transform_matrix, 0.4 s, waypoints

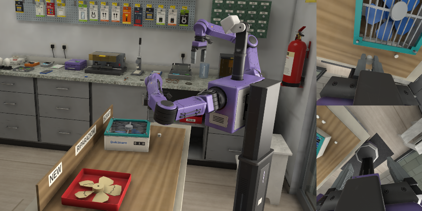R 408 -119 450, 0 0 -100, 0 -100 0, 94. L 368 342 183, 1 0 -100, 65 -76 0, 20. Base. Camera -708 1564 787, 62 -73 -31, -75 -66 5
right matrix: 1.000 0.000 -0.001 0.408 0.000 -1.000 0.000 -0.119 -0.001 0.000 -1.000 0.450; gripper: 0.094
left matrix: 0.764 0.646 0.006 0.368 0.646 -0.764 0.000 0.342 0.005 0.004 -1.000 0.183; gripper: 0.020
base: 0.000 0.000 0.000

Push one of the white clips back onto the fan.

right matrix: 1.000 0.000 0.000 0.408 0.000 -1.000 0.000 -0.119 0.000 0.000 -1.000 0.450
left matrix: 0.763 0.646 0.003 0.358 0.646 -0.763 0.004 0.392 0.005 -0.001 -1.000 0.174; gripper: 0.000
